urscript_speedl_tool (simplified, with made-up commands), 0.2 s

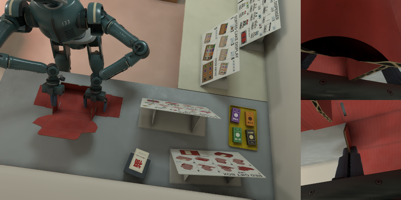R -468 1236 424, -9 71 -70, 99 1 -13, 2. L -241 1295 427, -11 83 -54, 98 0 -20, 110. Base. Camera 1313, 7 93 35, 100 -8 0

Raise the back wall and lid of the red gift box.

right: speedl(in_tool([0.052, 0.004, -0.022, -0.01, 0.16, 0.01]), a=5)
right: rq_move(246)
left: speedl(in_tool([0.000, 0.000, 0.000, 0.00, 0.00, 0.00]), a=5)
left: rq_move(0)
set_base([0.000, 0.000, 0.00])
